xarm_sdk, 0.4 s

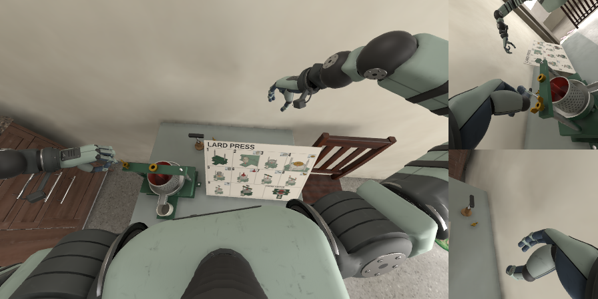R 449 -238 349, 0 0 -100, 91 42 0, 41, tips 13 13 105, 20 66 106, 6 65 105, -8 34 55. L 338 332 278, 11 -27 -96, -29 91 -29, 0, tips 32 -55 73, 14 -51 107, 5 -40 76, -9 -39 78. Base. Head -8 64. Camera 114 -8 738, 43 -6 -90, -14 -99 0
right.set_servo_cartesian([448.6, -237.8, 348.8, -179.9, -0.3, 114.9])
right.set_gripper_position(427)
right.move_thumb(13.1, 12.6, 104.6)
right.move_index(19.5, 66.0, 105.7)
right.move_middle(5.7, 65.4, 105.4)
right.move_ring(-8.1, 33.6, 55.0)
left.set_servo_cartesian([337.7, 331.8, 277.8, -162.9, 1.3, -162.0])
left.set_gripper_position(0)
left.move_thumb(32.5, -55.0, 73.3)
left.move_index(14.2, -50.7, 107.1)
left.move_middle(4.5, -39.7, 75.8)
left.move_ring(-9.5, -39.3, 78.1)
base.move(0.0, 0.0, 0.0)
head.move(-8.0, 64.1)

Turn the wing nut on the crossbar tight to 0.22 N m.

right.set_servo_cartesian([448.6, -237.9, 348.7, -180.0, -0.3, 114.9])
right.set_gripper_position(429)
right.move_thumb(13.2, 12.7, 104.6)
right.move_index(19.5, 65.9, 105.7)
right.move_middle(5.7, 65.7, 105.4)
right.move_ring(-8.1, 33.7, 54.4)
left.set_servo_cartesian([337.7, 332.1, 275.0, -162.8, 0.9, -162.2])
left.move_thumb(18.7, -37.8, 68.0)
left.move_index(14.9, -40.4, 104.5)
left.move_middle(5.2, -36.1, 62.0)
left.move_ring(-8.2, -33.2, 56.1)
base.move(-0.1, 0.2, 0.0)
head.move(-8.0, 64.0)
